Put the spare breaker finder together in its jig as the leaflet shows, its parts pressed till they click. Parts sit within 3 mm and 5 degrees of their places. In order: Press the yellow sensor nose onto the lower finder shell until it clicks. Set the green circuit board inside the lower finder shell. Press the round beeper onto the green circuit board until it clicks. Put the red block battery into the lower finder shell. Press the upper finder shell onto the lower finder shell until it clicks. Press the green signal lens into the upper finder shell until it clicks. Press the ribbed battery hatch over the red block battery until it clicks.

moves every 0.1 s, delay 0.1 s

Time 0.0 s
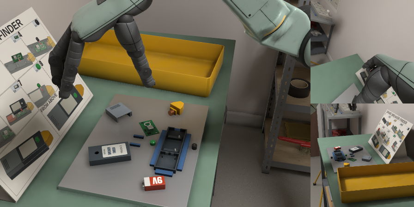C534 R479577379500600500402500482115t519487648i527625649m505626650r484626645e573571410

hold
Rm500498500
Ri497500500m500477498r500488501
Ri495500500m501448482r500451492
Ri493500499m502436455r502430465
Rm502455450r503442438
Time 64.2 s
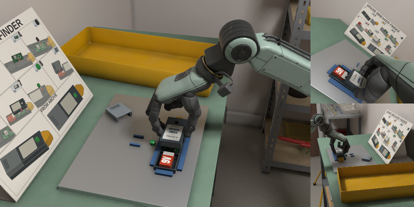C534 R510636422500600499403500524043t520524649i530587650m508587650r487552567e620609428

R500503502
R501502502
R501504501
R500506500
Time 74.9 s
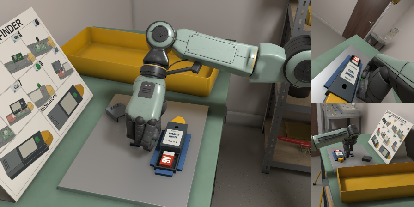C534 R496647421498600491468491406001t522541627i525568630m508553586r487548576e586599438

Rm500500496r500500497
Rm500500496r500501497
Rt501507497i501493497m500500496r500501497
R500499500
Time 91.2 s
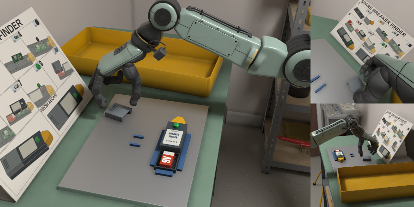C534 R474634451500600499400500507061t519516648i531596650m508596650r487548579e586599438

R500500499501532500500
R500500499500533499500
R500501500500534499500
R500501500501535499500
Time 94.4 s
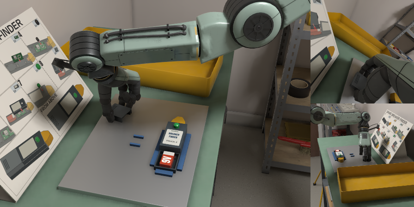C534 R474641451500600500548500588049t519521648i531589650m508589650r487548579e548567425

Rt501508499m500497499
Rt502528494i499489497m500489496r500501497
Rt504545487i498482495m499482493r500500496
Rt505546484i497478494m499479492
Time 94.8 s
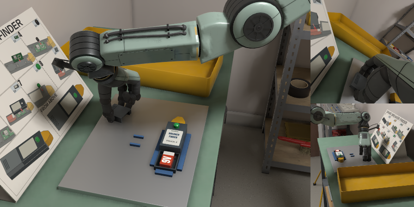C534 R474641451500600500548500588045t519522648i531586650m508586650r486548579e548568425

Rt505547483i497476493m499477491r500500497
R500500500r500500497
Ri498475493r500500497
Rr500501497
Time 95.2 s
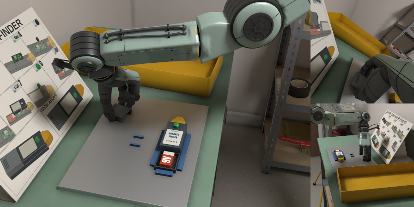C534 R474641451500600500548500588043t519524648i530587650m508587650r487549574e548567425

R500499499500499500500r500501497
R502494496500496500500
R505488493500492500500r500501497
R509489489500487500500
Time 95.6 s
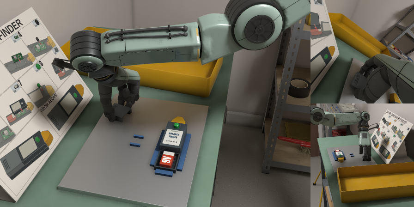C534 R474640451500600500546500589043t519524648i531586650m508587650r486549570e549570425

R511493485500484500500
R512495483500482500500r500502499
R512495481500479500500
R515495479500476500500
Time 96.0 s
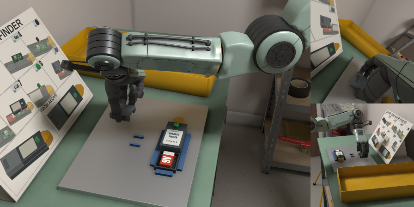C534 R479636444500600500525501597043t519524648i531586650m508587650r486551568e561582422

R516494477500474500500
R518494475500471500500
R519494472500468500500
R521494470500466500500
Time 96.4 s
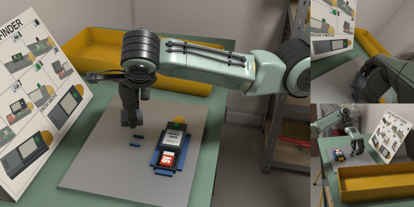C534 R485634434500600499485500599043t519524648i531586650m508587650r486552567e577594419

R521494469500465500500
R522495468500463500500
R523498466500461499500
R524500465499461499500
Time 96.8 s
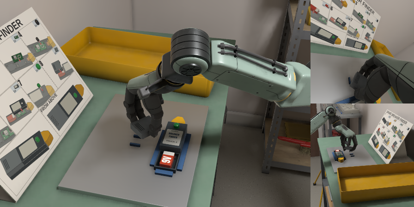C534 R495631421500600500436500577043t519524648i531586650m508587650r486552567e596603420

R522501467499463500500
R518503473499469500500
R512508483499480500500
R506510491499490500500
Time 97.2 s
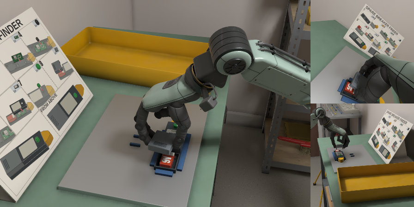C534 R504631407500600501405500532043t519524648i531586650m508587650r486552567e610607423

R501507497
hold
hold
R500500500
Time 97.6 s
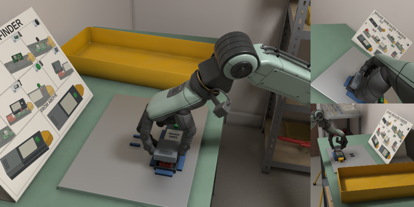C534 R505634404500600500403500524043t519524648i531586650m508587650r486552567e613608424

R500501500
R500503500499500500500
R500505500
R500506500499500500500
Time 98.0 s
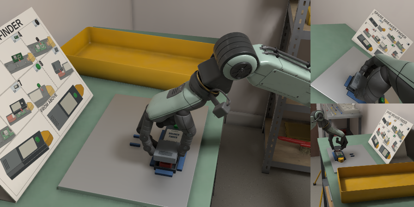C534 R505635404500600499403500524043t519524648i531586650m508587650r486552567e613608424

R501505501
R501504502
R500504502
R500505501
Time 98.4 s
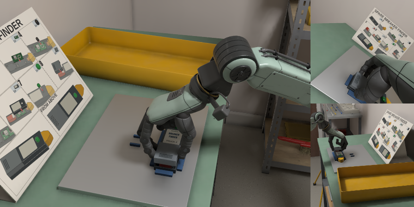C534 R505637405500600499403500524043t519524648i531586650m508587650r486552567e614608424

R500505500
R501504500
R501503500
R500503500
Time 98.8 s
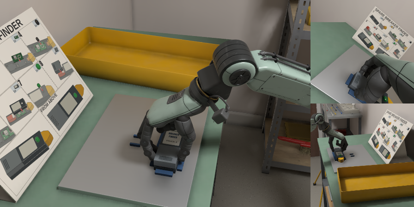C534 R506639405500600499403500524043t520524648i531586650m508587650r486552567e615608424

hold
hold
R500506500500500499500
R501511500
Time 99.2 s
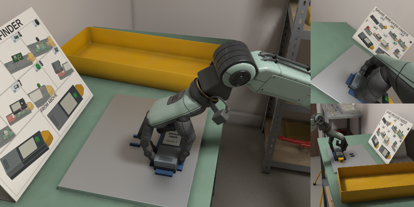C534 R506639405500600499403500524043t519524648i531586650m508586649r486552567e615608424

R502515501501500498500
R503519501
R503519501
hold
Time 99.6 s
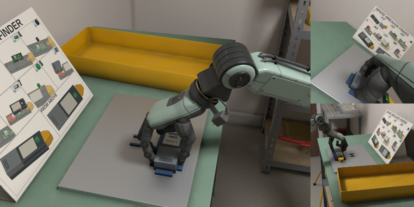C534 R505640405500600499403500524043t519524648i531586650m508586649r486552567e615608424

hold
R502513501
R501508500500500499500
R501504500500500500500
R500501500t503536490i498482496m499482495
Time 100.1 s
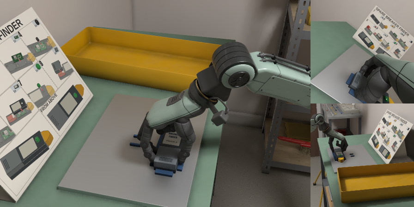C534 R505640405500600499403501524043t519524648i531586650m508586649r486552567e615608424

R500500500t501513498i499494499m500494499
Rt500499500i500500499m500500499
Ri500501500m500500499
Rm500500499
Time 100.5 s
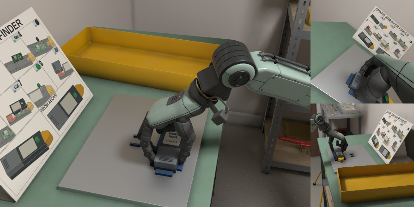C534 R505639405500600499403501524046t519522648i531587650m508587650r486552567e615608424

R500500500500500501500t500500499i500501500m500501500
Rt500498500i500502500m500502500
Rt500494500i500507500m500507500r500498503
Rt500491500i500509500m500510500r500497507
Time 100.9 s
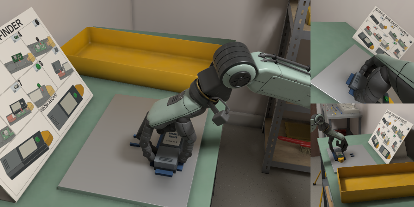C534 R505640405500600499403500524049t519521648i531589650m508589649r486552567e615608424

Rt500495500i500506500m500507500r500497508
Rm500502500r500499507
Rt500501500r500500505
R500499500
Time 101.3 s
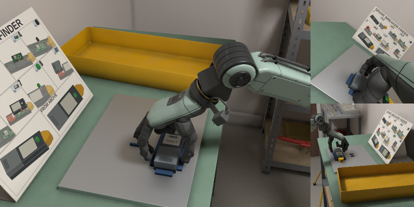C534 R505640405500600499403500524065t519514648i531597650m508598649r487549576e615608424

R500490500r500500502
R500479500m500500501
R500469500t500501501
R500464500
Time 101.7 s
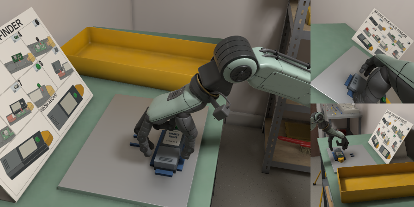C534 R505637405499600499403500524063t519515648i531597650m508597649r487549579e614608424

R500461500
R500462500
R499468500
R500477500
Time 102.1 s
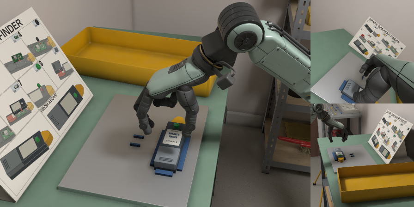C534 R506619405499600499403499524063t519515649i531597650m508597650r487549579e607606422

R500487500
hold
hold
hold
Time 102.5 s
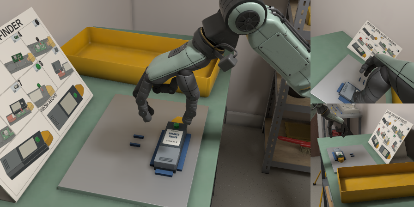C534 R505612405499600499403500524063t519516649i531597650m508597650r487549579e603605421

hold
hold
hold
hold
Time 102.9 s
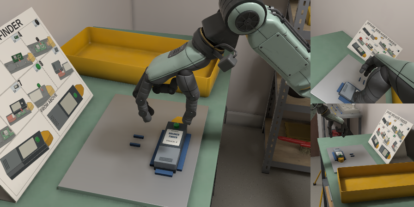C534 R505612405500600499403500524063t519516649i531597650m508597650r487549579e603605421

hold
hold
hold
hold
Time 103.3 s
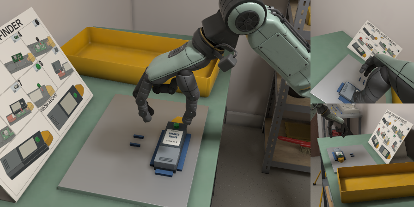C534 R505612405500600499403500524063t519516649i531597650m508597650r487549579e603605421

done
